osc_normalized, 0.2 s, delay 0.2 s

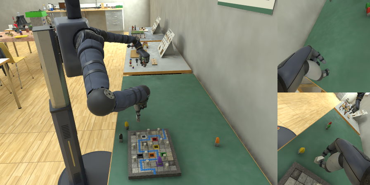R 277 -240 106, 1 2 -100, 27 96 2, 3, tips 15 33 124, 16 57 126, 7 45 63, -10 42 56, -22 42 51. L 600 399 143, 0 -1 -100, -37 93 0, 8, tips 15 -30 124, 15 -64 126, 6 -43 74, -10 -40 66, -21 -39 60. Base. Camera -72 -1124 732, 33 82 -46, 92 -39 -3

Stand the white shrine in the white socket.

[-0.017, -0.203, -0.004, 0.006, -0.003, -0.067, 1.00, 0.000, 0.000, 0.000, 0.000, 0.000, 0.000, 0.000, 0.000, 0.000, 0.000, 0.000, 0.000, 0.000, 0.000, 0.000, 0.000, 0.000, 0.000, 0.000, 0.000, 0.000, 0.83, 0.000, 0.000, 0.000, 0.000, 0.000, 0.000, 0.000, 0.000, 0.000, 0.000, 0.000, 0.000, 0.000, 0.000, 0.000, 0.000, 0.000, 0.000]
